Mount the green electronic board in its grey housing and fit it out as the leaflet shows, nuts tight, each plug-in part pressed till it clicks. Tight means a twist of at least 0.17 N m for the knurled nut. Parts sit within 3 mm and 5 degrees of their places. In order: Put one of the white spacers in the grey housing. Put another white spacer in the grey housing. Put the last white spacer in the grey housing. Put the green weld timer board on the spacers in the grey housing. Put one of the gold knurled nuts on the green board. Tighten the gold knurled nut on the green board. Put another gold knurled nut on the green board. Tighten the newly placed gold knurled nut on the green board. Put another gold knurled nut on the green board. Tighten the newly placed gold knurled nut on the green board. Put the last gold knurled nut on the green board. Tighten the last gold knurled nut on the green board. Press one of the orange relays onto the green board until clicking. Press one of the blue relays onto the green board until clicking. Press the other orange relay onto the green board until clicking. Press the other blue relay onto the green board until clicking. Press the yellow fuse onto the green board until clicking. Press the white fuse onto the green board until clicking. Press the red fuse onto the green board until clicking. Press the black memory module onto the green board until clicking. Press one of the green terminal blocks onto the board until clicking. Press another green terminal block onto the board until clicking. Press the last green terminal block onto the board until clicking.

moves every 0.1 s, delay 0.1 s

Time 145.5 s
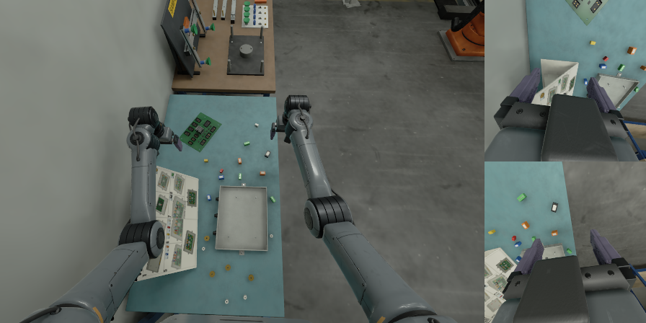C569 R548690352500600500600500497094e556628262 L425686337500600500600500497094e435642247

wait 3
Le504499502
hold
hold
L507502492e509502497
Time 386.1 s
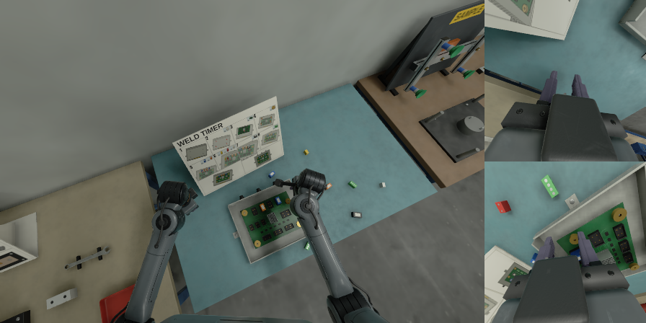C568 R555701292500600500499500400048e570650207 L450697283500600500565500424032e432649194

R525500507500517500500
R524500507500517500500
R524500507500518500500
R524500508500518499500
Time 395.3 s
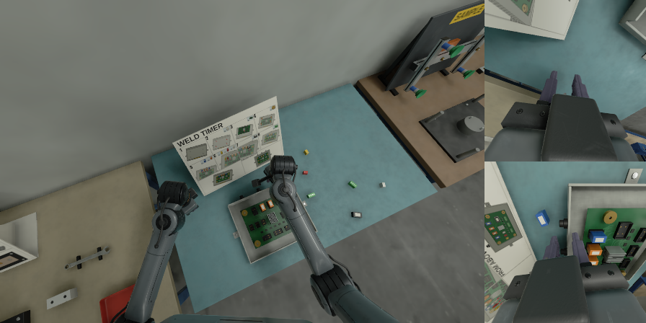C568 R533701307500600500557500418028e561650220 L450697283500600500565500424032e432649194

R504512530501491500500
R502513518501495500500
R501509507500498500500
hold
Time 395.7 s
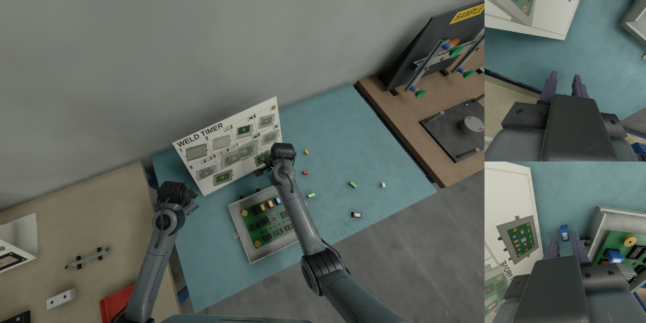C568 R535706319500600500566500425028e555647231 L450697283500600500565500424032e432649194

hold
hold
R500507499
R500514500501500500495
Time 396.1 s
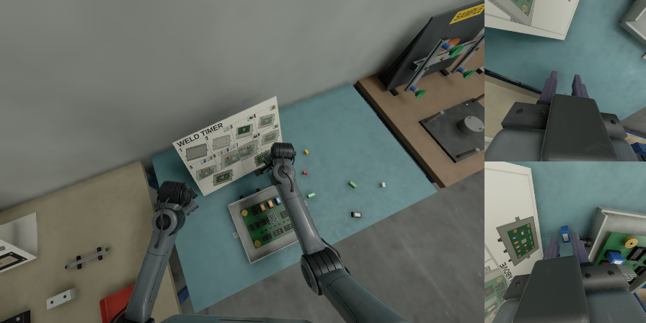C568 R535706319500600500566500425028e554647232 L450697283500600500565500424032e432649194

R500516500
R500513499500500500500
R501508500
hold
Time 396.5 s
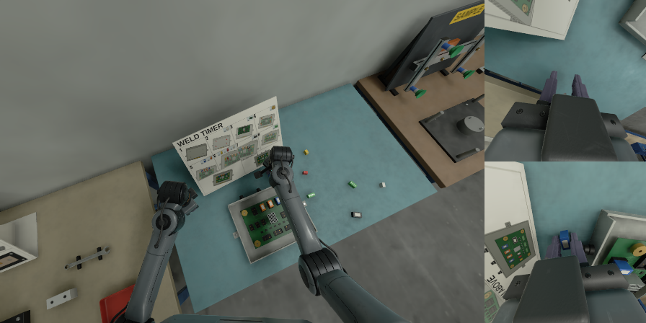C568 R535713319500600500566500425023e553647231 L450697283500600500565500424032e432649194

R500500500
R500500499500500500484
R500500499
hold
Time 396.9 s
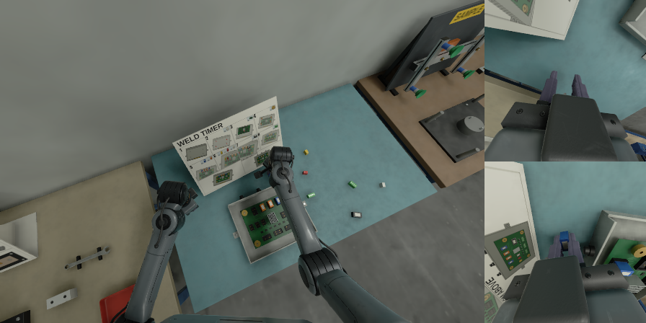C568 R535713319500600500566500425015e553647231 L450697283500600500565500424032e432649194

hold
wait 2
R499489499500499500500
R498478496500496500500
R495473489500490500500
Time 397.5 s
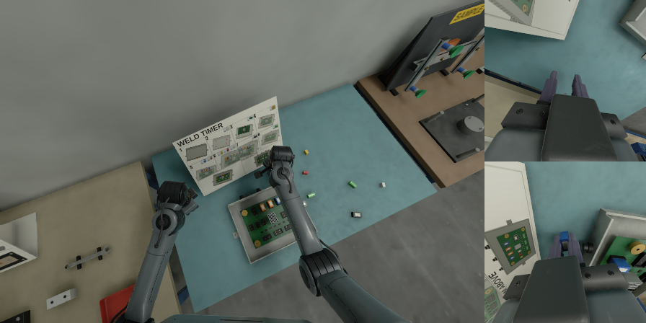C568 R535711318500600500567500425015e553647231 L450697283500600500565500424032e432649194

R491474482500485500500
R489480478499482500500
R489487478499481500500
R489492478500481500500
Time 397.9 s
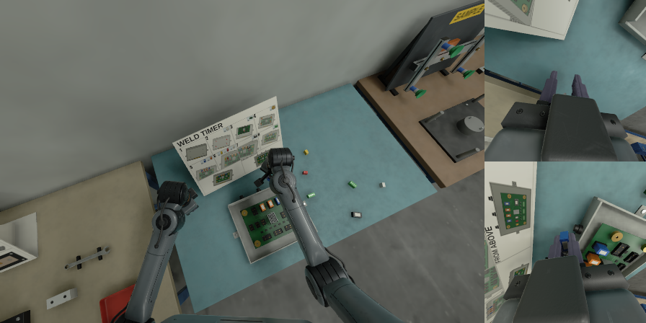C568 R531699310500600500583500444015e557649225 L450697283500600500565500424032e432649194

R489495478500481500500
R489497478500481500500
R489498479500481500500
R489500478499481500500
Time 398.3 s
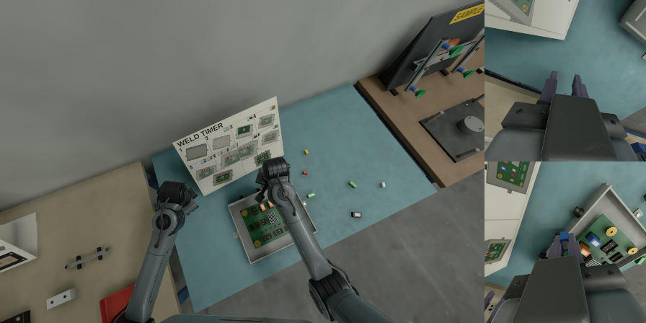C568 R526697300500600501596500471015e560650218 L450697283500600500565500424032e432649194

R489500478499481500500
R489500478500481500500
R490501478500482500500
R489502478500482500500
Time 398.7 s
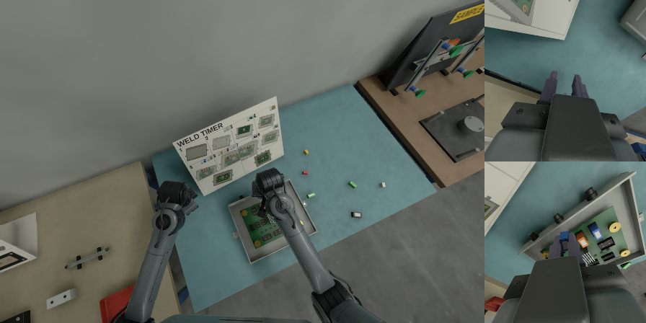C568 R521697291500600500600500500015e561651211 L450697283500600500565500424032e432649194

R489503479500481500500
R489505478499481500500
R490509479499482500500
R492513484500486500500
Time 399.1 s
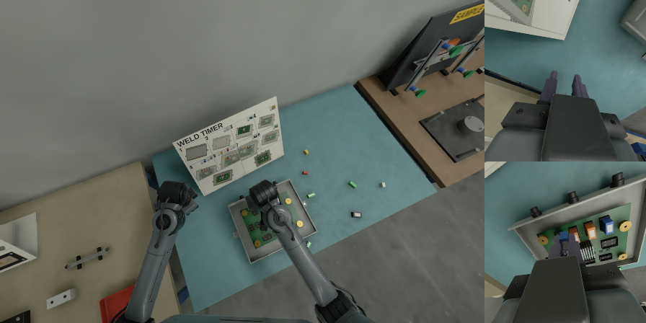C568 R516699281500600500596500528015e563651205 L450697283500600500565500424032e432649194

R495515490500491501500
R498510496500496501500
hold
R500500500
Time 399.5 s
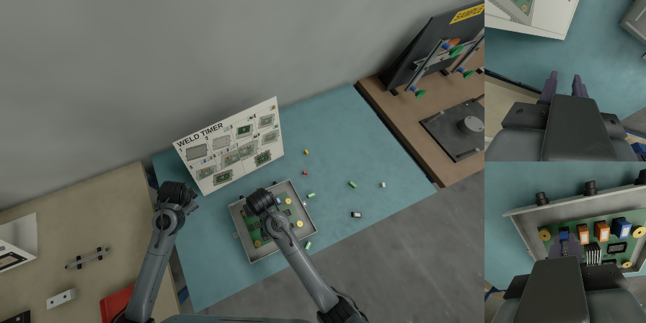C568 R514704277500600500592500539015e564651201 L450697283500600500565500424032e432649194

hold
hold
R500502501
R499505501
R499506501
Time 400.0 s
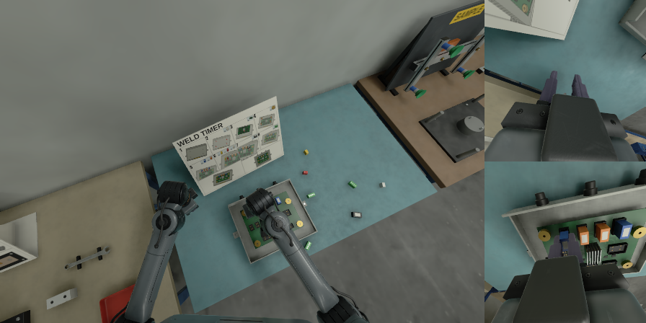C568 R514705277500600500592500539015e564651201 L450697283500600500565500424032e432649194

R500507500
R500509500
R500510500
hold
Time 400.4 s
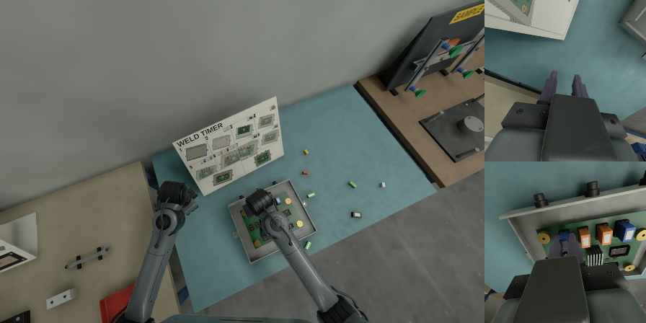C568 R514707277500600500592500539015e564651201 L450697283500600500565500424032e432649194

hold
R500502500
R500499500
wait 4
R500499500500501500514
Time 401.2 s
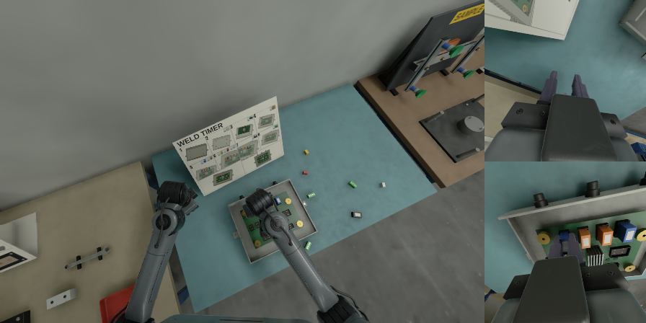C568 R514707277500600500592500539015e564651201 L450697283500600500565500424032e432649194

R500499500500501500509
hold
R500499500
hold
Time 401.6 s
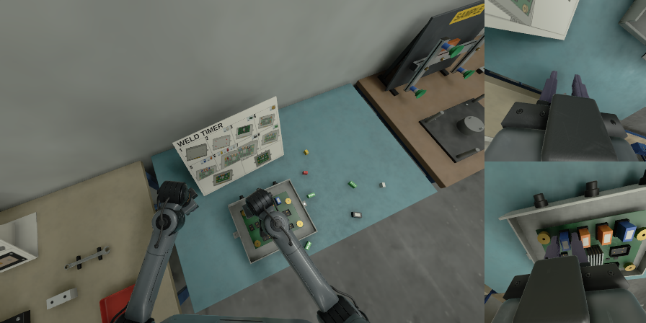C568 R514707277500600500592500538024e564651201 L450697283500600500565500424032e432649194

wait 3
R500491500500500500516
R500482501
R503483503500502500500
R506490506500504499500
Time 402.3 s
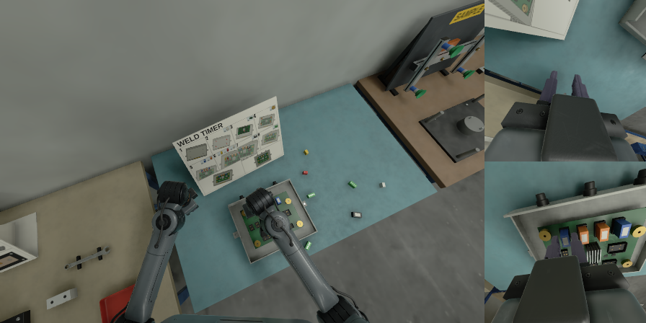C568 R514703277500600500592500538026e564651201 L450697283500600500565500424032e432649194

R507496507500505500500
R508499508500505500500
R509500510500506500500
R512500514500509500500
